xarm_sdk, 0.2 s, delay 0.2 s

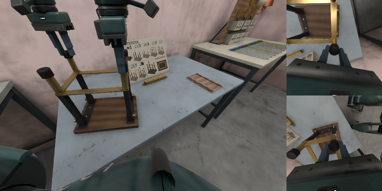R 383 115 308, 0 0 -100, -97 -24 0, 31. L 467 366 312, 0 0 -100, -1 100 0, 31. Base. Head 8 42. Camera 112 12 441, 74 10 -67, 14 -99 0
right.set_servo_cartesian([383.1, 114.6, 308.0, 179.8, -0.1, -76.1])
right.set_gripper_position(237)
left.set_servo_cartesian([466.8, 366.2, 312.1, 179.9, 0.0, -179.6])
left.set_gripper_position(240)
base.move(0.0, 0.0, 0.0)
head.move(7.9, 41.9)

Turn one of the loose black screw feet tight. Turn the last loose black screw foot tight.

right.set_servo_cartesian([382.9, 114.4, 308.1, 179.8, -0.1, -76.1])
right.set_gripper_position(353)
left.set_gripper_position(356)
base.move(0.1, 0.0, 0.0)
